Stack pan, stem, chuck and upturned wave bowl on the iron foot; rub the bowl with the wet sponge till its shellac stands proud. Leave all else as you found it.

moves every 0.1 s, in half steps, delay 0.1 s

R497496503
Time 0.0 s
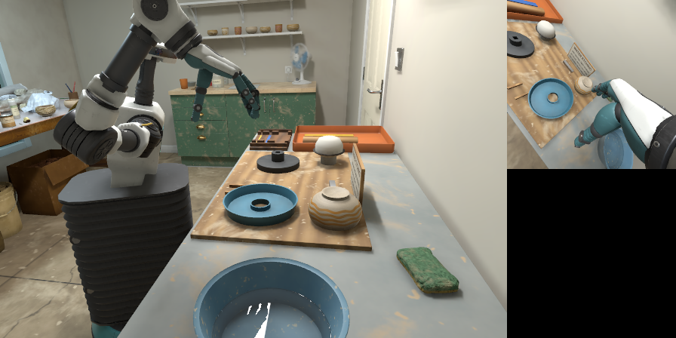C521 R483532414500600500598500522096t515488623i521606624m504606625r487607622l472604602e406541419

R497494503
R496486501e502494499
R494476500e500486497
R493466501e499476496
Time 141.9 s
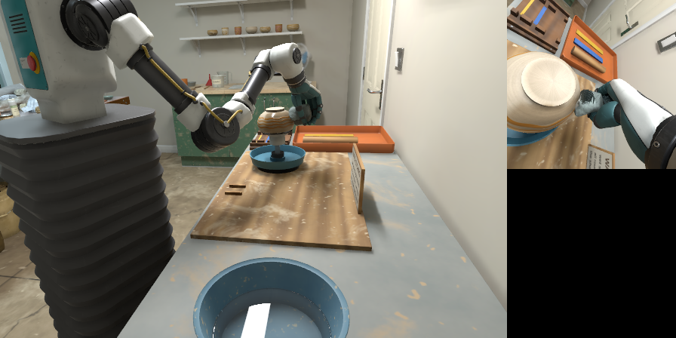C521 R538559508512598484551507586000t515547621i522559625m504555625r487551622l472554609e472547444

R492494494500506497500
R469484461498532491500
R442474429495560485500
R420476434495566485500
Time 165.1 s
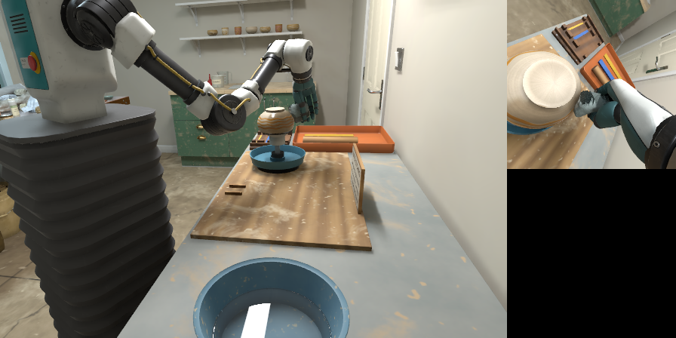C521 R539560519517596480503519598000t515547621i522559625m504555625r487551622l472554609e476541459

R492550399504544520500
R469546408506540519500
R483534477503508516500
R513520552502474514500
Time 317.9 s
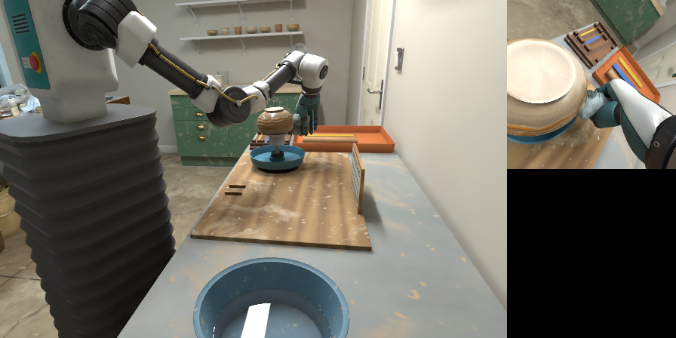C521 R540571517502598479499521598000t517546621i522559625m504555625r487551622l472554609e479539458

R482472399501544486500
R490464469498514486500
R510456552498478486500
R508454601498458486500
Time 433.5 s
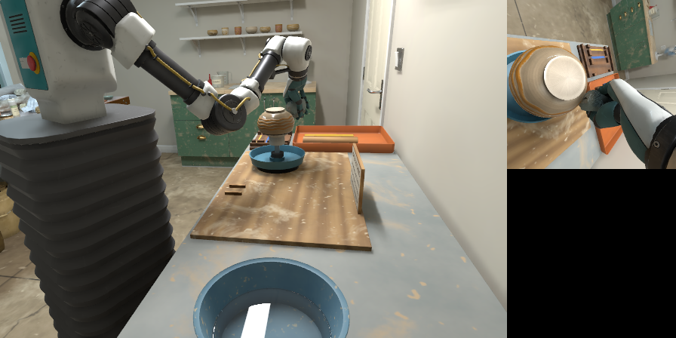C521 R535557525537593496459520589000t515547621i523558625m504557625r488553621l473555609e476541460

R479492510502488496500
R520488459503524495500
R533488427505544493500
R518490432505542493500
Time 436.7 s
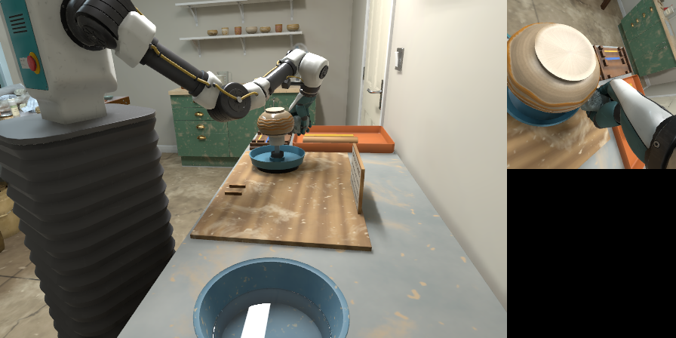C521 R537571526519597487450521584000t515547621i523558625m504557625r488553621l473555609e479535469

R471464525508482488500
R525464468508518488500
R548466427508540488500
R536468419510542487500
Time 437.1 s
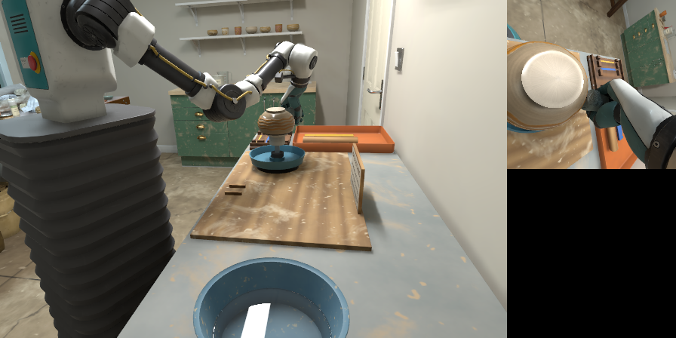C521 R537563526530595493452521585000t515547621i523558625m504557625r488553621l473555609e478537466

R513478441505530490500
R496490474502514496500
R493496495
R496498498500502500500
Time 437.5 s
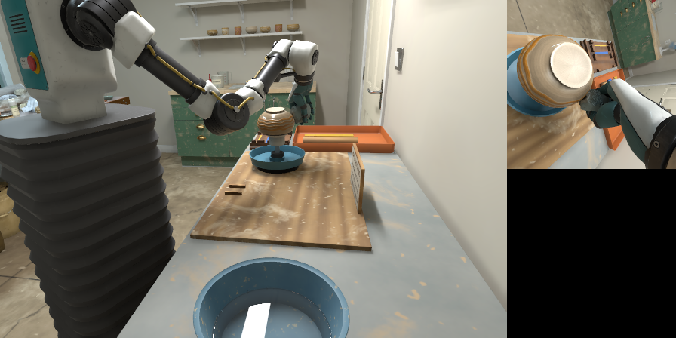C521 R539560518532594491465521591000t515547621i523558625m504557625r488553621l473555609e478540456

hold
hold
hold
hold
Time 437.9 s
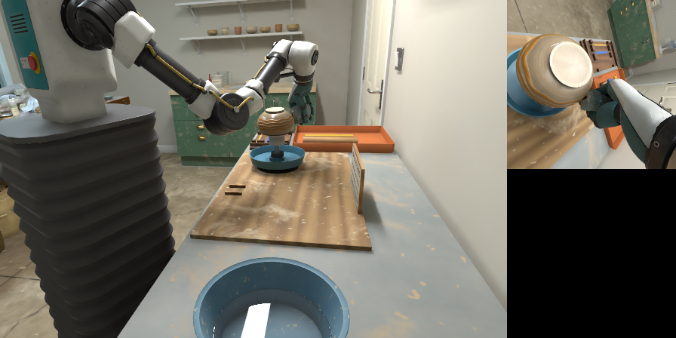C521 R539561518532594491466521592000t515547621i523558625m504557625r488553621l473555609e478540455

R482480531503488495500
R467468560505474490500
R445470565507462489500
R439482549505460490500
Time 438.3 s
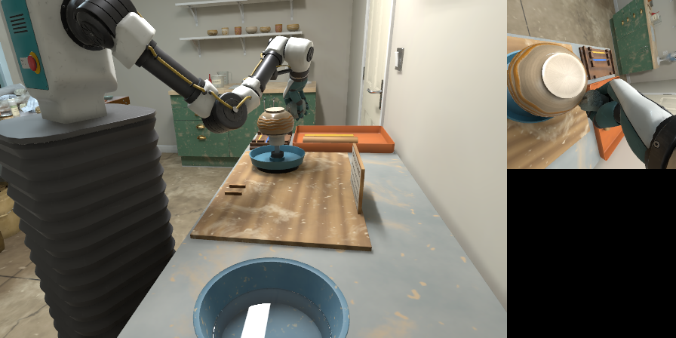C521 R534556527538593499453520586000t515547621i523558625m504557625r488553621l473555609e475541463

R474486506505488490500
R520488465505522493500
R535492436503542497500
R525498439502538499500
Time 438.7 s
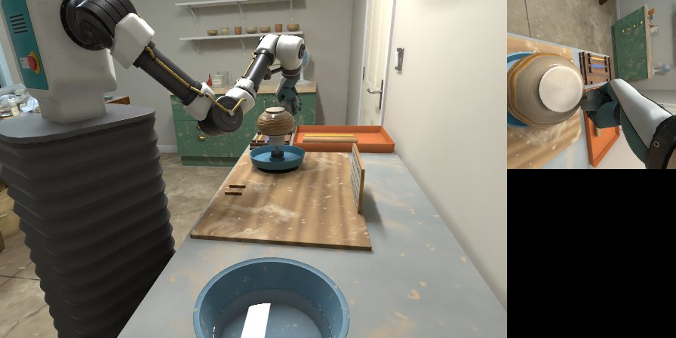C521 R533555525542591501456520587000t515547621i523558625m504557625r488553621l473555609e474543461

R505498488498506501500
R485498544497470503500
R462500569497454503500
R453508559495456504500
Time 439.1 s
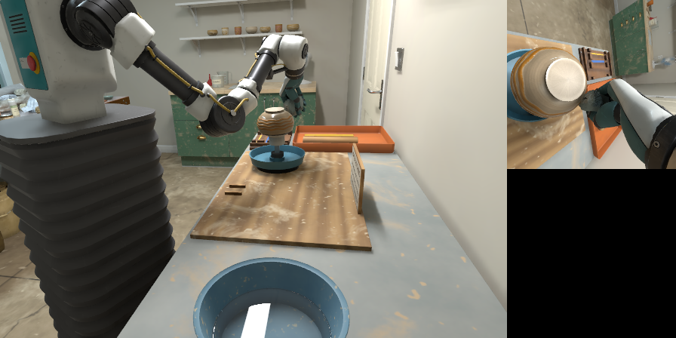C521 R534555525541591501453520586000t515547621i523558625m504557625r488553621l473555609e476542459

R489506515497488505500
R534502469498524504500
R546500434500544500500
R531500431502540499500
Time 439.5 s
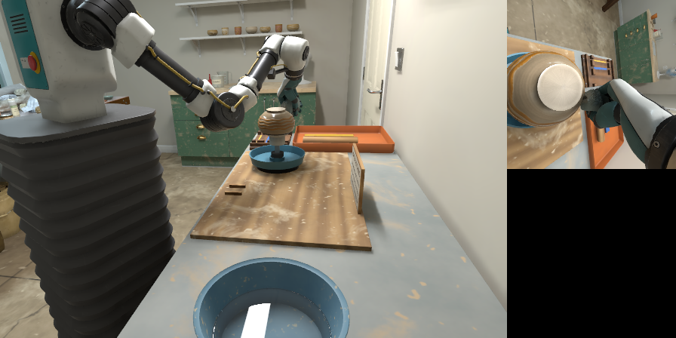C521 R535557524538592498456521587000t515547621i523558625m504557625r488553621l473555609e476541460

R500490484502506496500
R471482543503472495500
R447484567505452493500
R442490549505456493500
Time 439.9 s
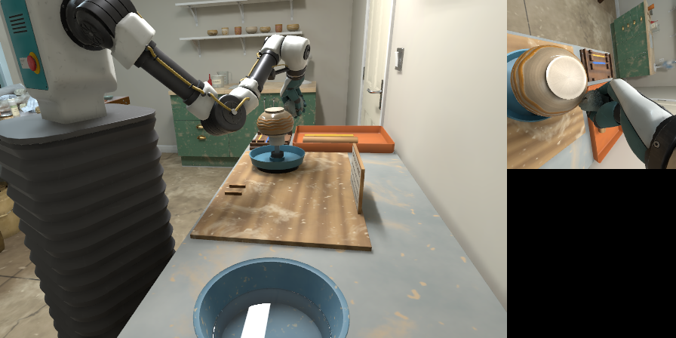C521 R532555528541591504447520582000t515547621i523558625m504557625r488553621l473555609e475542462

R481494508502488496500
R525494468500524497500
R543498439500544500500
R534504442498540504500
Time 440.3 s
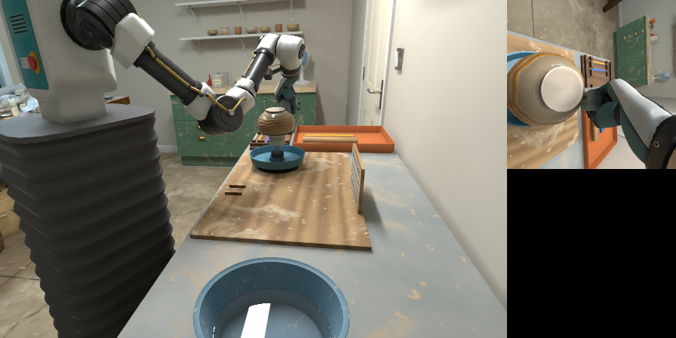C521 R534555524543590502454520587000t515547621i523558625m504557625r488553621l473555609e475543458

R512508492495508507500
R489508552494472508500
R461514578491454511500
R451526566489456512500
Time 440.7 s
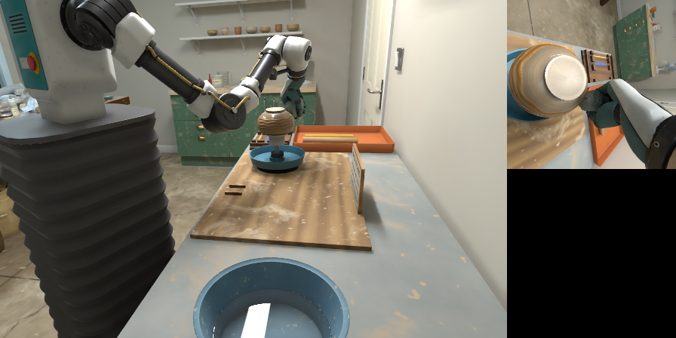C521 R534557527538592501448521583000t515547621i523558625m504557625r488553621l473555609e476541462

R494538518489488515500
R548544467487524516500
R561546427486544517500
R539542419489542518500
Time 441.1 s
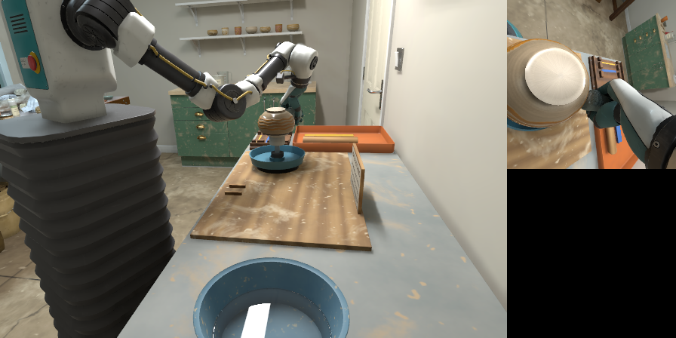C521 R536566529527596492445522580000t515547621i523558625m504557625r488553621l473555609e477536471

R505530478490508513500
R474518549492472509500
R441506579494454505500
R431500561495456504500
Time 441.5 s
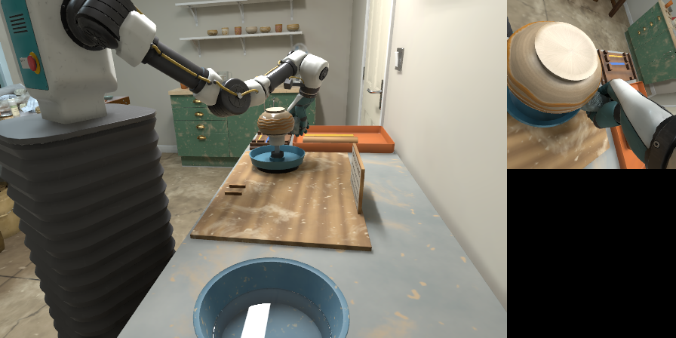C521 R534573529518597486438522575000t515547621i523558625m504557625r488553621l473555609e478531477

R478500508497490503500
R536500459500526500500
R554500425502544499500
R538498425502540499500
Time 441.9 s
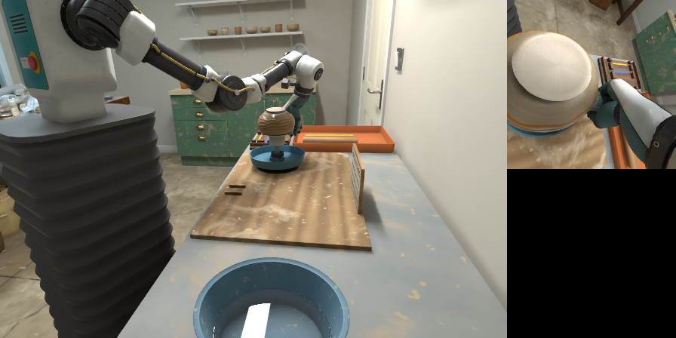C521 R536574525516597483444523580000t515547621i523558625m504557625r488553621l473555609e479532473

R504496486502508499500
R475492553502472499500
R444484582502454496500
R437478567503456495500
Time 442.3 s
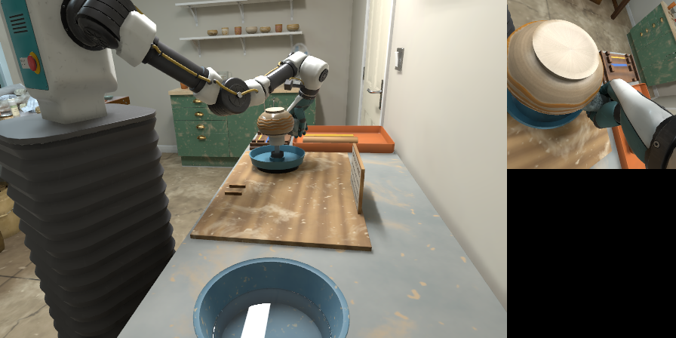C521 R535574527517597485440522577000t515547621i523558625m504557625r488553621l473555609e479532474

R483480514506488492500
R544482462508526491500
R564482424509544489500
R544476425509540489500
